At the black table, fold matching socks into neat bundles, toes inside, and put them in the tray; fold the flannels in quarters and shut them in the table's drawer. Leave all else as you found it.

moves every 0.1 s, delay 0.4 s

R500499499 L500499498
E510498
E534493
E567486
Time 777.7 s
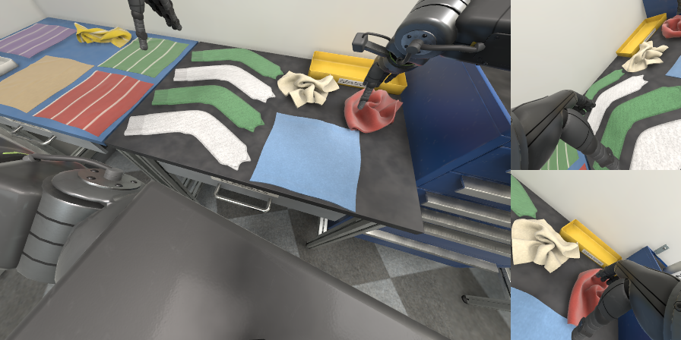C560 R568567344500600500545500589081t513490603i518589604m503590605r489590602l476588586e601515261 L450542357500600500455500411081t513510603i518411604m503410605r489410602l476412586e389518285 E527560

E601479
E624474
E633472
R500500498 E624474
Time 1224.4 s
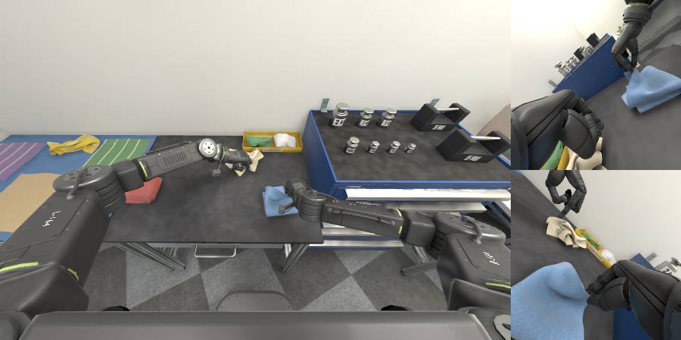C550 R533643341498597524491476597000t512535605i522541605m505538604r492536547l482536543e605590278 L497635363523597507408524470000t518463568i515460604m506463563r491466555l481467550e416577301 E500550

L546512494500507504500
L541515494500506503500
L536518493500504502500e543508501
L530523492500502501500
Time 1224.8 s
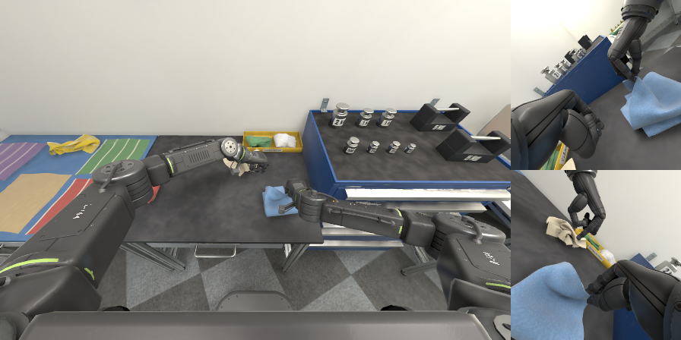C550 R533643341498597524491476597000t512535605i522541605m505538604r492536547l482536543e604590278 L511638362520598505405520477000t518463568i515460604m506463563r491466555l481467550e431578305 E500550

L524527491
L516529492
L509529494
L503528496
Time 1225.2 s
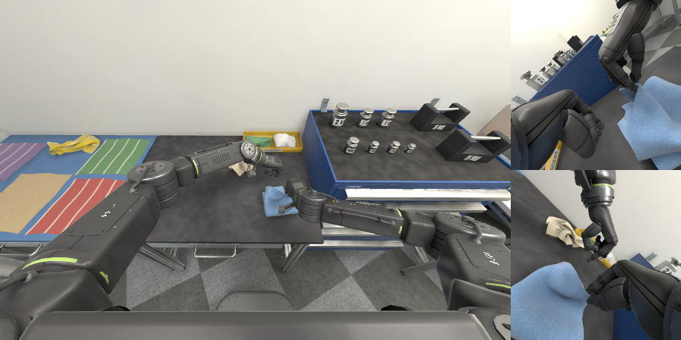C550 R533643341498597524491476597000t512535605i522541605m505538604r492536547l482536543e604590278 L524645360517599503403517483000t518463568i515460604m506463563r491466555l481467550e445581306 E500550

L501525497
L499517498
L499509498
hold
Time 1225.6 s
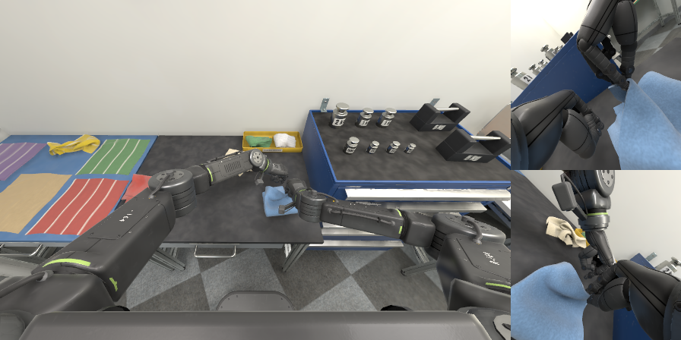C550 R533643341498597524491476597000t512535605i522541605m505538604r492536547l482536543e604590278 L528654359517599503403517483000t518463568i515460604m506463563r491466555l481467550e453587303 E500550

hold
hold
hold
hold
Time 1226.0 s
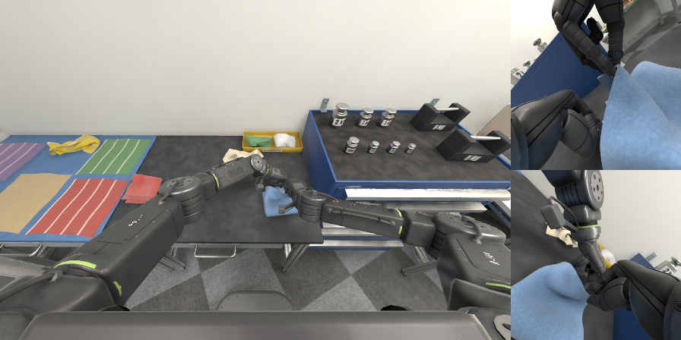C550 R533643341498597524491476597000t512535605i522541605m505538604r492536547l482536543e604590278 L528658359517598503403517482000t518463568i515460604m506463563r491466555l481467550e457589301 E500550

hold
L498499499
Li499499500
hold
Li499500500
L499499498i500502500
hold
Li499500500
L501499498i499499500
L504499497
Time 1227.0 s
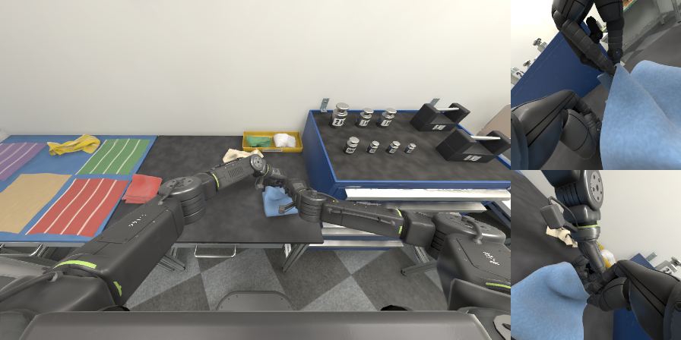C550 R533643341498597524491476597000t512535605i522541605m505538604r492536547l482536543e604590278 L528658359517599503403517482000t518463568i514460604m506463563r491466555l481467550e457589301 E500550

L507499496i499498500
L509499495
L510499495
L511499494
